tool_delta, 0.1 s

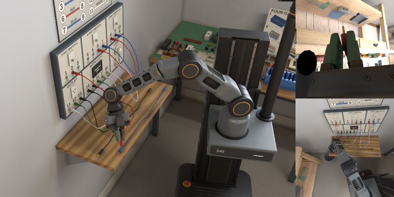R -88 1097 1125, 18 82 -54, 93 4 36, 11. Base. Camera 1213, 2 62 79, 100 -3 0

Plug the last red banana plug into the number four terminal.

R490487500506486510489 B500500500
